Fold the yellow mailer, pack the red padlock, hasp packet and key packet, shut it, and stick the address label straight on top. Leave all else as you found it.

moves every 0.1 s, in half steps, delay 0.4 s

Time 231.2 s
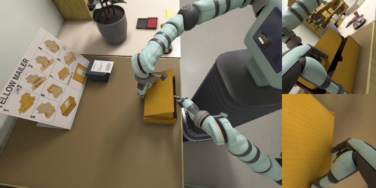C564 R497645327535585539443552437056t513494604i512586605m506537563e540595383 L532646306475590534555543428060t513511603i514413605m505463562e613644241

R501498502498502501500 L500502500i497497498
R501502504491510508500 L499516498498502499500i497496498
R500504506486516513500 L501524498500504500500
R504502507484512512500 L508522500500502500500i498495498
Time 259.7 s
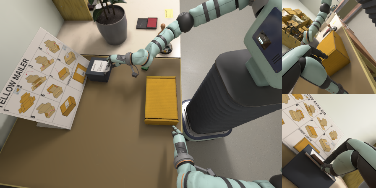C564 R445646366434574510427433512000t513532604i514542605m505537560e546620409 L524649271495595531514531406060t513511603i513412604m505463562e598625230

hold
hold
R502480501i502490496m500500498
R498460501e489480501
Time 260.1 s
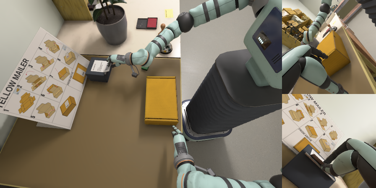C564 R445646366434574510427433512000t513533604i514543605m505537556e546620409 L524649271495595531514531406060t513511603i513412604m505463562e598625230

R495448503t500508497m500501498e487474502
R491442504i501492497e485472500
R486438506t501506498e484470498
R482432505e483466495
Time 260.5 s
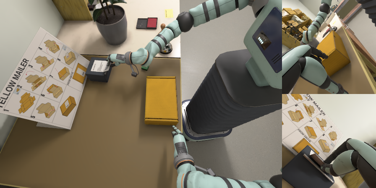C564 R444643366434574510427433511000t513533604i515541605m505537554e546620410 L524649271495595531514531406060t513511603i513412604m505463562e598625230

R482430505e483464495
R486436506e485466494
R493458504e491478493
R499482502
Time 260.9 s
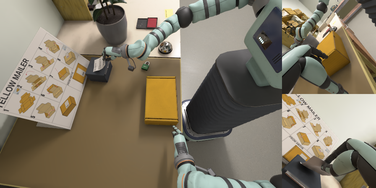C564 R442631367434574510427433511000t512533604i515542605m505538552e543614411 L524649271495595531514531406060t513511603i513412604m505463562e598625230

hold
hold
hold
hold
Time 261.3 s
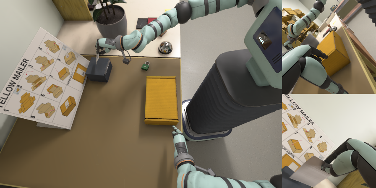C564 R438621367434574510427433512000t513533604i515541605m505538552e541607410 L524649271495595531514531406060t513511603i513412604m505463562e598625230

R505496504
hold
hold
hold
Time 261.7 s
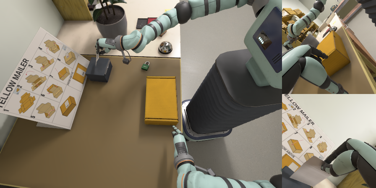C564 R438621367434574510427433511000t513533604i515541605m505538552e541607410 L524649271495595531514531406060t513511603i513412604m505463562e598625230

R537498481498502501500t502505498i501493497 L480484527490500497500t500495501i500506501
R572498458496504501500i501494498 L459470555482500497500t500489501i500511501
R585496451494502500500m500500501 L452464565480502498500t500489501i500512500
R587496452494502500500i500496498e518542488 L453464563480502498500t500488500e425474537
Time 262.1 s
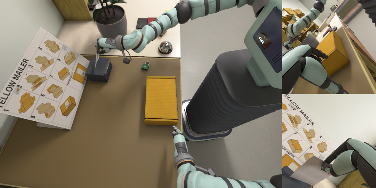C564 R439620367434574510427433511000t513533604i515541605m505538552e541608410 L524649271495595531514531406060t513511603i513412604m505463562e598625230

R587496450494504500500t501505499e518540480 L453464563480502498500t500488500i500508499
R585496449494504500500m500500501 L451464563480502498500t500488500i500511500
R586496448494502500500 L451464561480502498500t500490500i500506500
R585496449496502501500i501497499 L456466558482500499500t500498500i500505500
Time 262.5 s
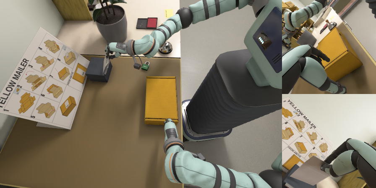C564 R453620358434574509427433515000t513533604i515541605m505538553e544615410 L515643281498598519513519403043t513500605i513426606m505463562e587621233

R587496450495504503500e527536456 L475478537487500501500t500498500
R588496448493504502500 L494490513496500501500t500502500i500501500
R588498446494502500500 Lt500496499i500505499m500501499
R586496446496502501500 Lt500498500i500501500m500501500
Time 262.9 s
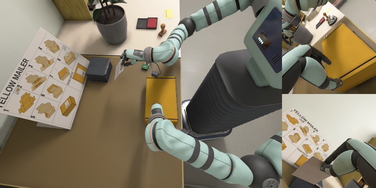C564 R471620347434575506427434519000t513532604i514540604m505538554e549624405 L504637294500600504512504401025t513487605i513435605m505463562e571613243

R584496447496504501500e537524444 Lt500497500i500503500
R585498449494504500500e536520446 Lt500499500i500498500
R585498451494502500500e528510452 Li500499500
R579496456494502500500e520502460
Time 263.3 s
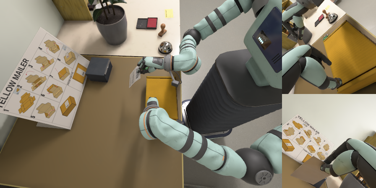C564 R490620335433574504428434523000t513532604i515541605m505538554e556633395 L502635297500600500512500401022t513485604i513438605m505463562e566609247

R549496474e509496476
hold
R502498501
hold
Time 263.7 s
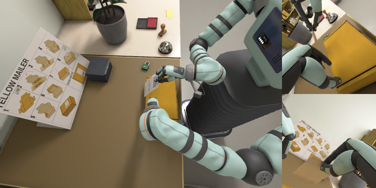C564 R508620324433574502429435528000t513532604i515541605m505538554e564638383 L502635297500600500512500401021t513484604i513437605m505464562e567610247

hold
hold
L503496503
hold
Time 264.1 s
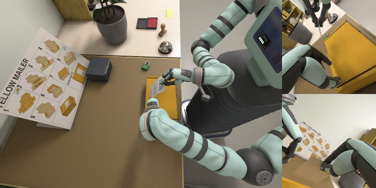C564 R512620321433574502429435529000t513532604i515541605m505538554e565637380 L502635297500600500512500401021t513484604i513437605m505464562e567610247

hold
hold
R498514506e493500510
R495528509t502505499m500500501e488500520
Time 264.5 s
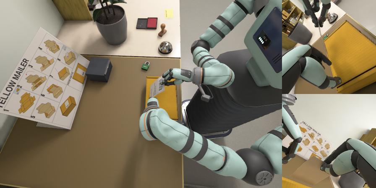C564 R512620321433574502429435529000t513532604i515541605m505538554e565637380 L502635297500600500512500401021t513484604i513437605m505464562e567610247

R498526508500502500500e491500516
R503518505
R516522501
R527530499 L503496503
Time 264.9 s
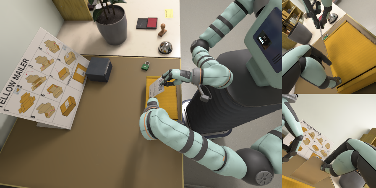C564 R511623322433574502429435529000t513532604i515541605m505538554e565637381 L502635297500600500512500401021t513484604i513437605m505464562e566610247

R531532501
R531534501
R529536502
R527538501
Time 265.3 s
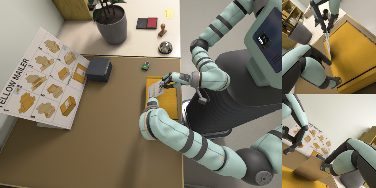C564 R513629322433574503430435529000t513532604i515541605m505538555e565639383 L502635297500600500512500401021t513484604i513437605m505464562e566610247

R522540502e512512510
R518538501
R510522501
hold
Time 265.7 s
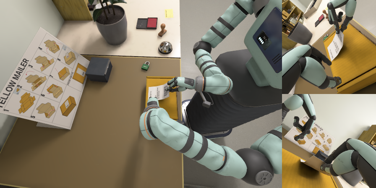C564 R519637322433574502430435529000t513532604i515541605m505538555e571643385 L502635297500600500512500401021t513484604i513437605m505464562e566610247

hold
hold
L504504537
L505514570
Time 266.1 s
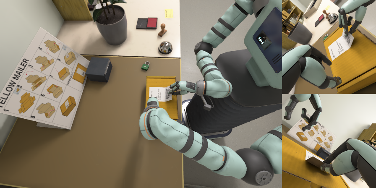C564 R522644322433574503430435529000t513532604i515541605m505538555e573646386 L502635297500600500512500401021t513484604i513437605m505464562e566610247

L505516583
L505516583
L505518578
L505520568
